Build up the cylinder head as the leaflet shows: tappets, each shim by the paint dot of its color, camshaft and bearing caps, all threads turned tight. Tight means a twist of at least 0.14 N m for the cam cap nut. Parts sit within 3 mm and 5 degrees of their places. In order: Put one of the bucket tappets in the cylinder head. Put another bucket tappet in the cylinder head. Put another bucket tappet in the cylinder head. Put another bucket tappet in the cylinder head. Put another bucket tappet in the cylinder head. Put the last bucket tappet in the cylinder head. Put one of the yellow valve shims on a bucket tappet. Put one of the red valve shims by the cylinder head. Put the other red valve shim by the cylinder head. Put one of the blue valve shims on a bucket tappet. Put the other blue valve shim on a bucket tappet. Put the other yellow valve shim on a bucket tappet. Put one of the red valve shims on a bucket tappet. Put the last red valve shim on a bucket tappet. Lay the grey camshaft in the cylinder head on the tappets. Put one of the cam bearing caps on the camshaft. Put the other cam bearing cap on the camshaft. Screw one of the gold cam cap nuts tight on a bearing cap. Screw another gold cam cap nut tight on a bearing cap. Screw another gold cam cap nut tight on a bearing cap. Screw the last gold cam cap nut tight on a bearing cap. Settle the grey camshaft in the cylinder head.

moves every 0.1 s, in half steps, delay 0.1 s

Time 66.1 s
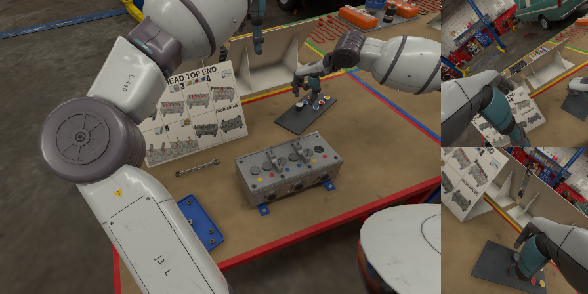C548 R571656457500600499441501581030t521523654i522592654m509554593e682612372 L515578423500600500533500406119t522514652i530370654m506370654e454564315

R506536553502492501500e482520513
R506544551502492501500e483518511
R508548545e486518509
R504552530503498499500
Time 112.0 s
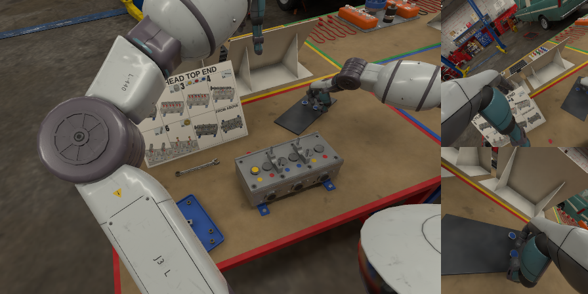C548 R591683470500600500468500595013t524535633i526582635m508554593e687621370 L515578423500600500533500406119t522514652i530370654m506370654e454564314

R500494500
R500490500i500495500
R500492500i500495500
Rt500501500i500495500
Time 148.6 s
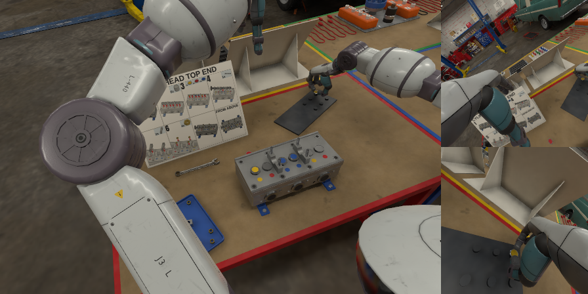C548 R598681496500600500457500590007t524538633i527575636m509554582e673625378 L515578423500600500533500406119t522514652i530370654m506370654e454565314

R498474492
R494462478
R491458461
R488460450e530476482
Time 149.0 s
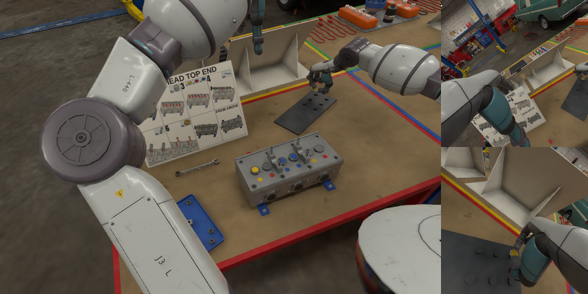C548 R596674491500600500457500590007t525538633i527575636m509555581e676623376 L515578423500600500533500406119t522514652i530370654m506370654e454565315

R491464450e530478482
R488468450e527482483
R489476449
R483468443
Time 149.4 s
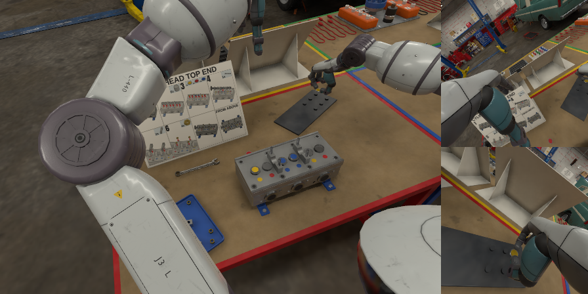C548 R595668481500600501457500590007t525538633i527575636m509555581e681619373 L515578423500600500533500406119t522514652i530370654m506370654e454565314

R480470432
R477468424
R475470420e527484480
R473472420e524482481
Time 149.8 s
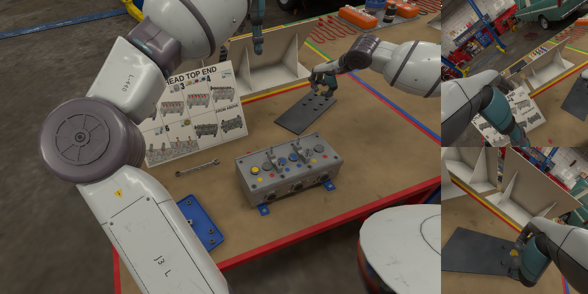C548 R589661464500600501457499590007t525538633i527575636m509555581e689616367 L515578423500600500533500406119t522514652i530370654m506370654e454564314

R471474419e520486484
R469476418e517490486
R469478418e513492489
R468478419e513490489
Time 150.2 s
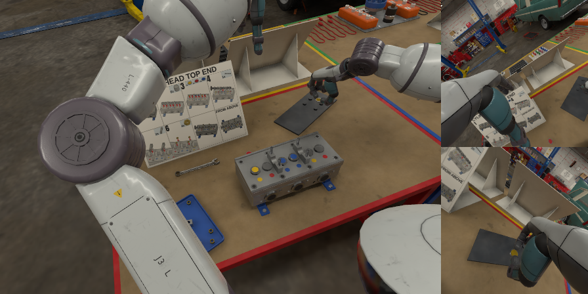C548 R583656446500600501457499590007t525538633i527575636m509555581e694614364 L515578423500600500533500406119t522514652i530370654m506370654e454564314

R468480419e509488491
R469480418e506488494
R469478418e502488496
R469478418e498486499
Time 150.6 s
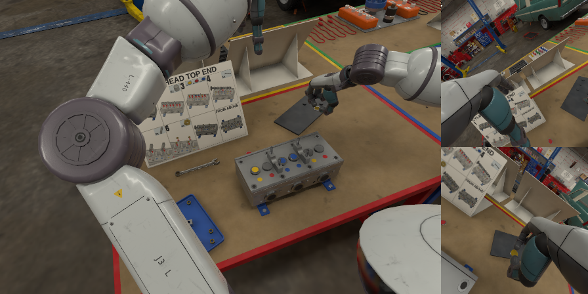C548 R577651428500600501457499590007t525538633i527575636m509555581e695611362 L515578423500600500533500406119t522514652i530370654m506370654e454564314

R468480419e500488500
R468480419e496488503
R469484418e494484503
R468486419e490480506
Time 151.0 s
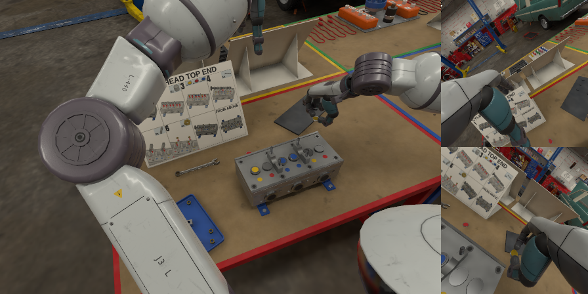C548 R571648412500600501457499590007t525538633i527575636m509555581e695610362 L515578423500600500533500406119t522514652i530370654m506370654e454564314

R471490423
R473498433500500500500
R478508445
R481520456
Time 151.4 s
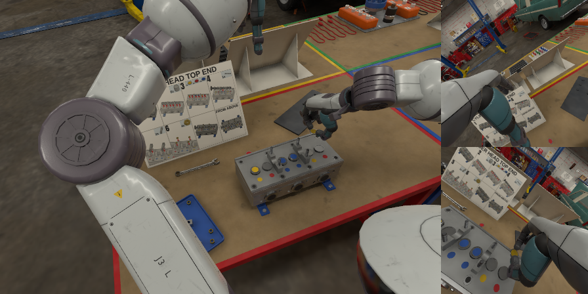C548 R565647396500600501457499590007t525538633i527575636m509555581e692606364 L515578422500600500533500406119t522514652i530370654m506370654e454564314

R484536462
R487544473e491508509
R493542487e497512505
R498530495e499508502
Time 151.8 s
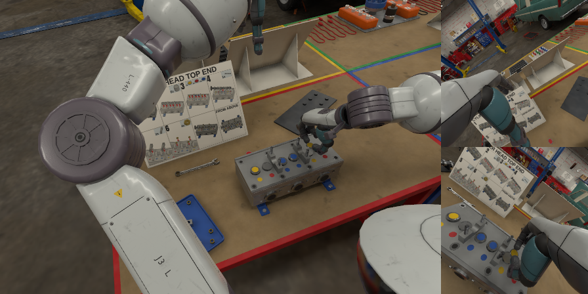C548 R562655389500600501457499590007t525538633i527575636m509555581e689608366 L515578423500600500533500406119t522514652i530370654m506370654e454564314

R501514498
hold
hold
R498504499
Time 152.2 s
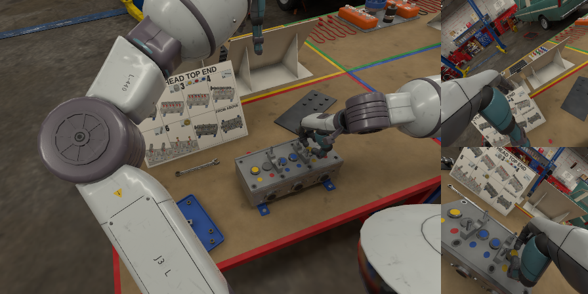C548 R562657388500600501457500590007t525538633i527575636m509555581e690609366 L515578423500600500533500406119t522514652i530370654m506370654e454564314

R498508499
R498510499500498500500
R498508499
R500508500
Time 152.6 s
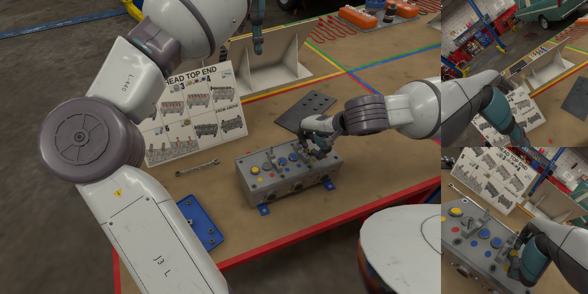C548 R562659388500600500456500590007t525538633i527575636m509555581e689609366 L515578423500600500533500406119t522514652i530370654m506370654e454564314

R500506500
R500500500
hold
R500500500
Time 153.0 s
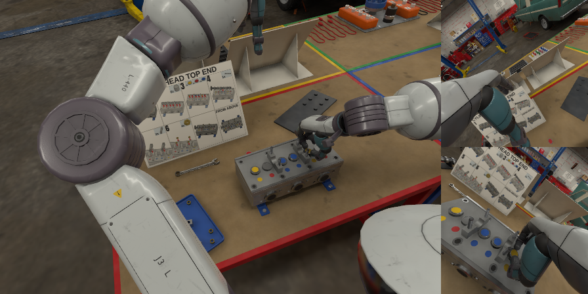C548 R561659388500600501456499590007t525538633i527575635m509555581e689610367 L515578423500600500533500406119t522514652i530370654m506370654e454564314

hold
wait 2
Rt500502499i500498499
Rt500501500i500499500
Rt500499500i500501500
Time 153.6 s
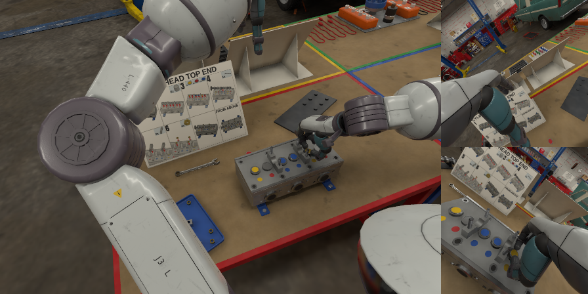C548 R561659388500600501456500590007t525538633i527575635m509555581e689610367 L515578423500600500533500406119t522514652i530370654m506370654e454564314

hold
Rt500498500i500502500
Ri500502500
Rt500496500i499504500
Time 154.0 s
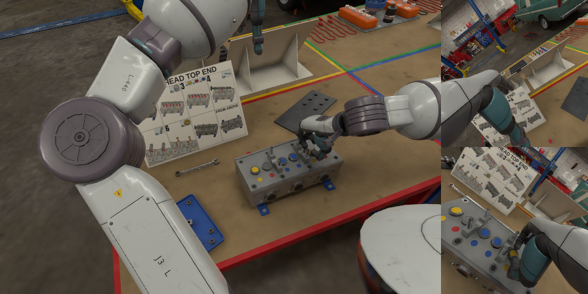C548 R562659388500600501456499590009t524537633i527576635m509555581e689610367 L515578423500600500533500406119t522514652i530370654m506370654e454564314

Rt500497500i499505500
Rt500499500
Rm500499505
R499494502m500500507
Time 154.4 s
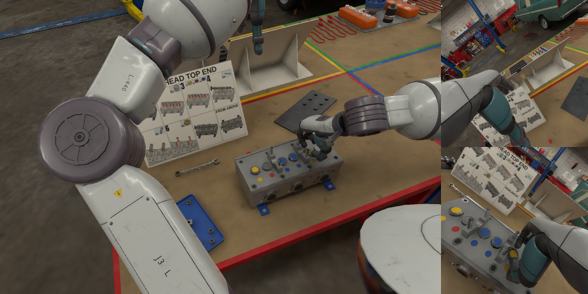C548 R562659388500600501456500590014t524534633i526581635m509555582e689610367 L515578423500600500533500406119t522514652i530370654m506370654e454564314

R500470509500498500500m500500508
R498450520500492500500m500500506
R496450537500480500500m500500505
R494462549498470499500
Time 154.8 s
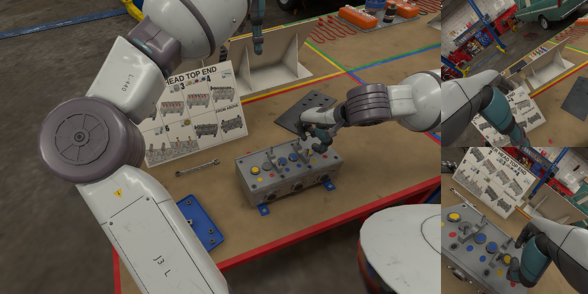C548 R561652391500600501452499587013t524534633i526582635m509554591e690608366 L515578423500600500533500406119t522514652i530370654m506370654e454564314

R493472555499468502500e507502495
R491482554499470502500e504498497
R486490556500468500500
R478496558500466500500
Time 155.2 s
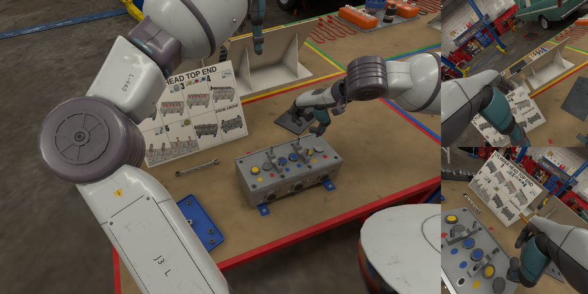C548 R559646403501600500432501574013t524534633i526582635m509554593e690607365 L515578423500600500533500406119t522514652i530370654m506370654e453564314

R465504556501464503500
R456516549499464502500
R451522537499466502500
R449524527502468501500e458512527
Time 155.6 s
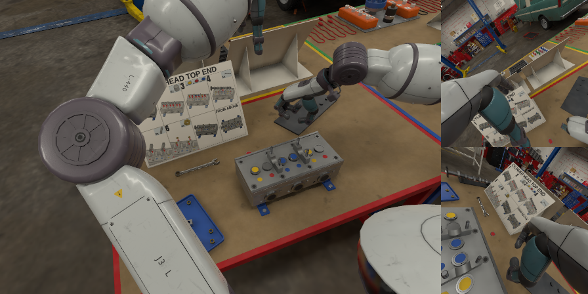C548 R551648414501600499415501552013t524534633i526582635m509554593e683610371 L515578423500600500533500406119t522514652i530370654m506370654e454564314

R451528519502468501500e459512526
R451528515501468503500
R447534510499468502500
R443538508500466500500
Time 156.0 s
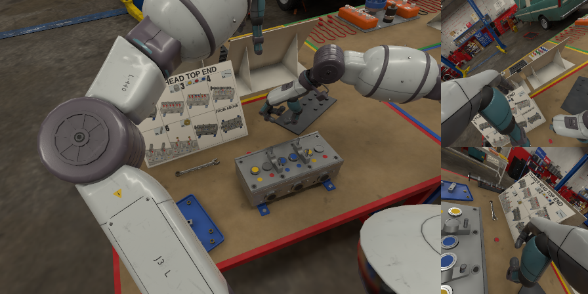C548 R540654418500600500405500530013t524534633i526582635m509554593e673614377 L515578422500600500533500406119t522514652i530370654m506370654e454564314

R444542504500464500500
R447542497500464500500
R452540492500466500500e451524519
R455540487499468502500e452522517
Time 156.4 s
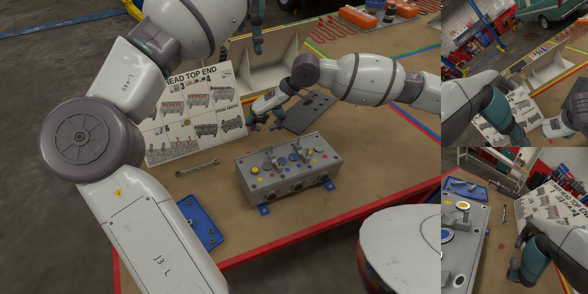C548 R527664418501600500400501500013t524534633i526582635m509554593e658621384 L515578423500600500533500406119t522514652i530370654m506370654e454564314

R457540486499470502500
R458544484500468500500
R458548484502466501500
R463554485500468500500
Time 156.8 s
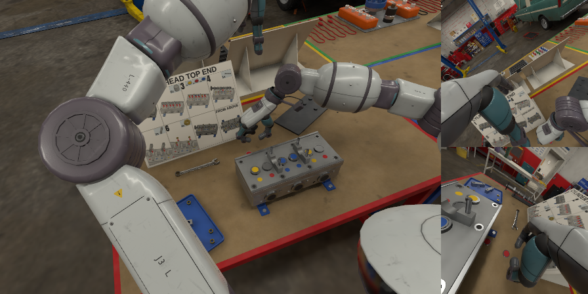C548 R517673415500600500403500475013t524534633i526582635m509554593e647628387 L515578423500600500533500406119t522514652i530370654m506370654e454564314

R476554489500478500500
R488548493500488500500e483522502
R496530498
hold
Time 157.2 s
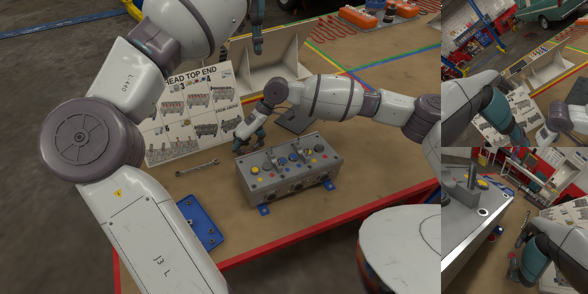C548 R514683413500600500407500464013t524534633i526582635m509554593e642634388 L515578423500600500533500406119t522514652i530370654m506370654e454564314

hold
hold
hold
R497506501
R497510501
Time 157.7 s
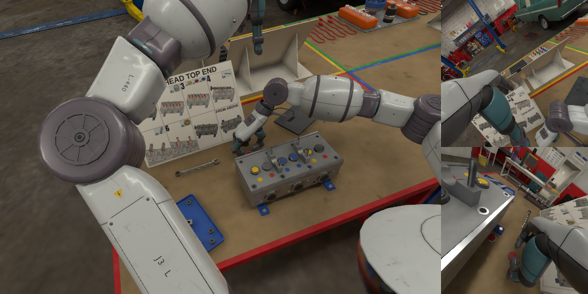C548 R514683413500600500407500464013t524534633i526582635m509554593e641634388 L515578423500600500533500406119t522514652i530370654m506370654e454564314

R497512501
R498510504
R499508502
R500508500
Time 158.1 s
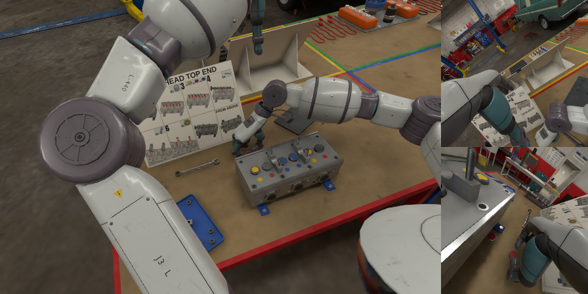C548 R513685414500600500407500464013t524534633i526582635m509554593e641635388 L515578423500600500533500406119t522514652i530370654m506370654e454564314

R500506500
R500506500
R500506500
R500506500
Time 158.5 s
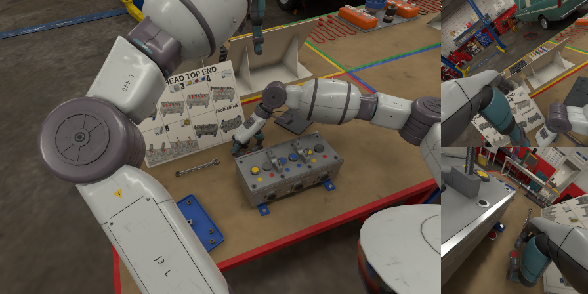C548 R513687414500600500407500464013t524534633i526581635m509554593e641636388 L515578423500600500533500406119t522514652i530370654m506370654e454564314

R500500500
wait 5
Ri500501501
R502502501
Ri499501501
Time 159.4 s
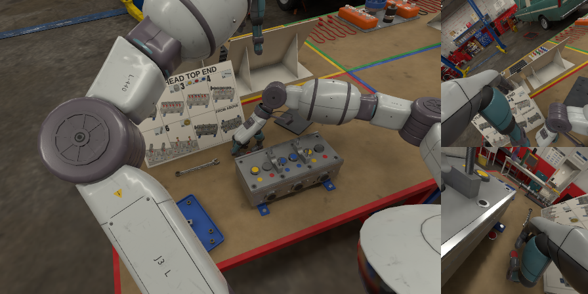C548 R513687414500600500407500464013t524534633i526581635m509554593e641636388 L515578423500600500533500406119t522514652i530370654m506370654e454564314

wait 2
Rt500503500i501497500
Rt500505500i501495500
hold
Ri500495500
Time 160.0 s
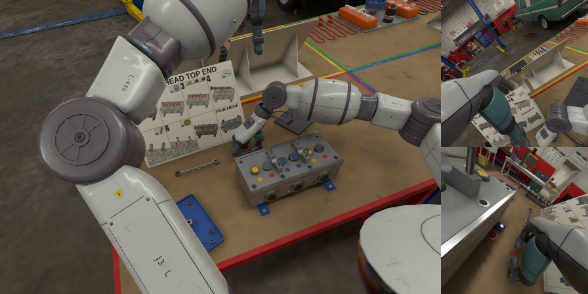C548 R513687414500600500407500464007t524538633i527578635m509554593e641636388 L515578423500600500533500406119t522514652i530370654m506370654e454564314

Ri500495500
Rt500498499i500499499
Rt500501498i500498498m500500496
hold
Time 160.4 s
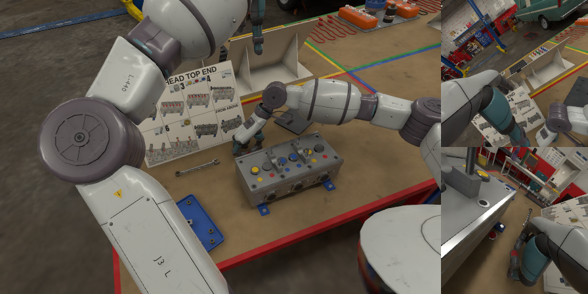C548 R513687414500600500407500464008t524537633i526576635m509554593e641636388 L515578423500600500533500406119t522514652i530370654m506370654e454564314

R500496500t500504499i500497500m500500496
R500488500m500500496
R500486500t500503500m500500496
Rt500502500i500498499m500500496
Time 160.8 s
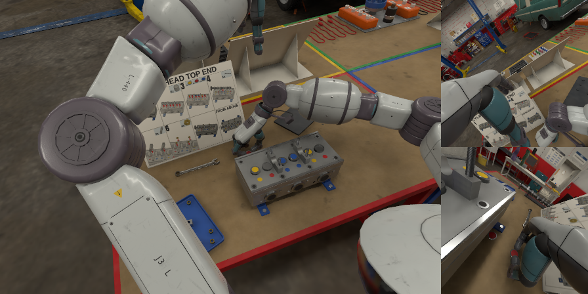C548 R513685414500600500407500464007t524538633i526576636m509555587e641636388 L515578423500600500533500406119t522514652i530370654m506370654e454564314

hold
Rm500500499
Rm500500501
R498488499
